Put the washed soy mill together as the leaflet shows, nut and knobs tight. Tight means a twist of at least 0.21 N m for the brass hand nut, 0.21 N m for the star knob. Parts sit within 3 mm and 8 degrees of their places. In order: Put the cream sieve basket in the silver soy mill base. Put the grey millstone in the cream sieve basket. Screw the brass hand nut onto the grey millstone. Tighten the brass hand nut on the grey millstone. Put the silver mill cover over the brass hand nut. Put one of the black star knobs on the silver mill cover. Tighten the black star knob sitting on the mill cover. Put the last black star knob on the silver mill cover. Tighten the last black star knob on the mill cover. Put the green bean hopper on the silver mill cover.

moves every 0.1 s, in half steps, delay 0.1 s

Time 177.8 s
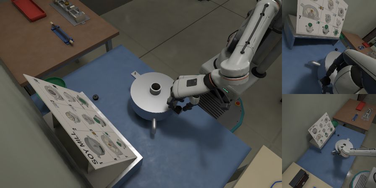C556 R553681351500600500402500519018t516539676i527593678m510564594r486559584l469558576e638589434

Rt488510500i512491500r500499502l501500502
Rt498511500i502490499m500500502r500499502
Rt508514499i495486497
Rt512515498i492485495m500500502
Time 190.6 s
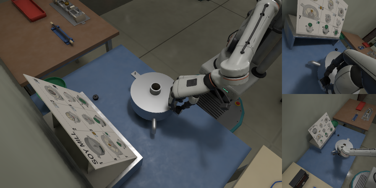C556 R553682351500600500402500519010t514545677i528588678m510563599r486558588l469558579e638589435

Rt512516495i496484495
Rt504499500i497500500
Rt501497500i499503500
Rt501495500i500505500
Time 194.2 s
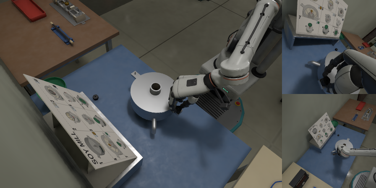C556 R553681351499600500402499519004t507549677i535585679m510563599r486558588l469558579e638589435

Rt515511496i492487494
Rt515513495i493486494
Rt513515495i494485495
Rt511516495i497484495
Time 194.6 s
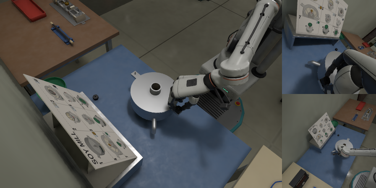C556 R553682351500600500402500519010t517544677i526588678m510563599r486558588l469558579e638589435

Rt503499500i497501500
Rt501496500i499504500
Rt500495500i500505500
Rt496497499i504503499
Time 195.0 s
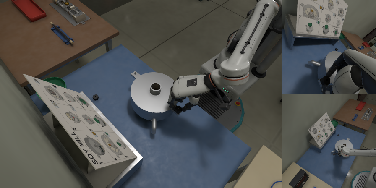C556 R553682351500600500402500519015t521541677i522591678m510563599r486558588l469558579e638589435

R500500502t489501500i511499500
Rt483506500i516494500
Rt483509500i515491500
Rt491510499i508490499
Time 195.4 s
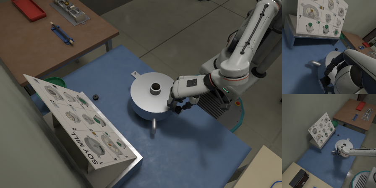C556 R553682351500600500402500519013t507542677i536590678m510563599r486558588l469558579e638589434

Rt502512499i499489498
Rt510515498i493486496
Rt512514498i492485495
Rt513508500i494488497
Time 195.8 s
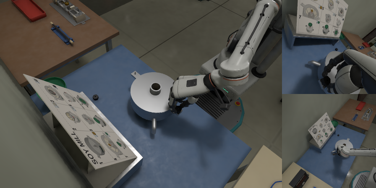C556 R553682351500600500402500519000t503552676i539582678m510563599r486558588l469558579e638589434

Rt514507499i494489496
Rt515508498i493489495
Rt514509497i491488495
Rt514511496i491488494
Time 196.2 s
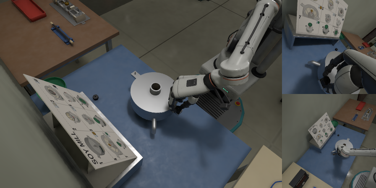C556 R553682351500600500402500519004t509548677i536585678m510563599r486558588l469558579e638589435

Rt514512496i492487495
Rt513514495i494486495
Rt512516495i496485495
hold
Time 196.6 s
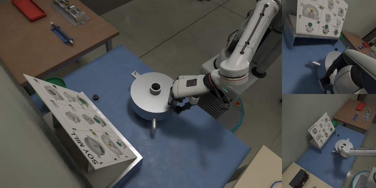C556 R553682351500600500402500519011t518544677i525588678m510563599r486558588l469558579e638589434

Rt503498500i498503500
Rt501495500i499505500
Rt498495500i501505500
Rt491498500i508501500
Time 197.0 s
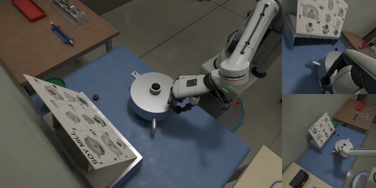C556 R553682351500600500402500519016t521540677i522592678m510563599r486558588l469558579e638589435

Rt484504500i515496500
Rt482509500i517492500
Rt488510499i512491499
Rt498511499i502490499
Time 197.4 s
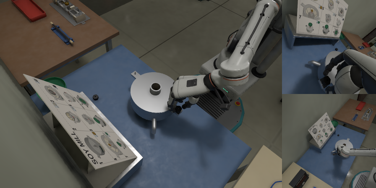C556 R553682351500600500402500519010t503544677i539588678m510563599r486558588l469558579e638589434

Rt508514499i495487497
Rt512515498i492485496
Rt513508499i493488496
Rt513508499i493489496
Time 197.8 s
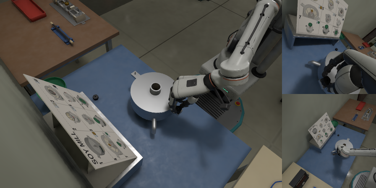C556 R553682351500600500402500519000t504552676i539582678m510563599r486558588l469558579e638589434

Rt514508498i493489495
Rt514509497i493489495
Rt514511497i492488495
Rt514512496i492487495
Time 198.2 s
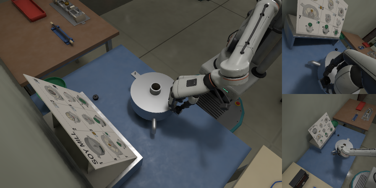C556 R553682351500600500402500519006t510547677i534585678m510563599r486558588l469558579e638589434

Rt514514496i493486495
Rt513515495i495485495
Ri497485495
Rt504499499i497502499
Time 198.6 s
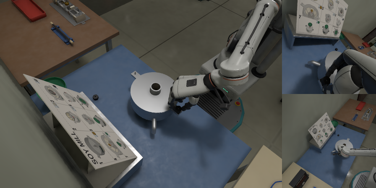C556 R553682351500600500402500519011t520543677i523588678m510563599r486558588l469558579e638589435

Rt502496499i499505499
Rt500496500i500505500
Rt494497500i505502500
Rt486502500i512498500
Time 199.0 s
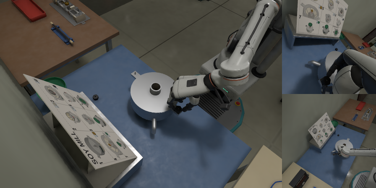C556 R553682351500600500402500519018t520539677i523593678m510563599r486558588l469558579e638589434

Rt482507500i517493500
Rt485510500i515491500
Rt494510500i506490500
Rt504513499i497488498
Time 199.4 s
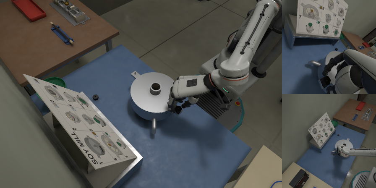C556 R553682351500600500402500519005t501548677i542584678m510563599r486558588l469558579e638589434

Rt511515498i492485496
Rt514509499i493488496
Ri494489496
Rt513508499i493489496
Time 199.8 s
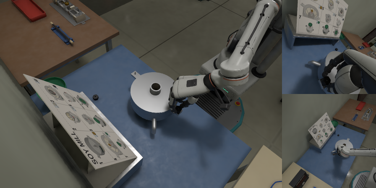C556 R553682351500600500402500519000t505551676i538582678m510563599r486558588l469558579e638589434

Rt513509498i493489495
Rt514510497i492489495
Rt515511496i492488494
Rt515513495i492487494
